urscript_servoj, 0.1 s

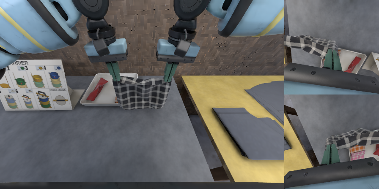R joints 148 27 -102 94 119 -87 65, 490 -94 1093, 0 7 -100, 0 100 7, 2. L joints 131 27 -78 94 105 -103 71, 492 96 1095, 0 -8 -100, 0 100 -8, 2. Torso joints 398. Base. Head 0 46. Camera 198 0 1303, 70 0 -72, 0 -100 0
servoj([2.5915, 0.4659, -1.7833, 1.6444, 2.0827, -1.5192, 1.1297]) # right
rq_move(250) # right
servoj([2.2799, 0.4690, -1.3577, 1.6388, 1.8329, -1.7962, 1.2329]) # left
rq_move(250) # left
set_torso([0.398])
set_base([0.000, 0.000, 0.0000])
set_head([0.0010, 0.7989])

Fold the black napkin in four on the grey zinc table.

servoj([2.5931, 0.4422, -1.7752, 1.5708, 2.0912, -1.5522, 1.0894]) # right
rq_move(242) # right
servoj([2.3275, 0.4503, -1.3979, 1.5682, 1.8599, -1.7894, 1.1835]) # left
rq_move(243) # left
set_torso([0.400])
set_base([0.000, 0.000, 0.0001])
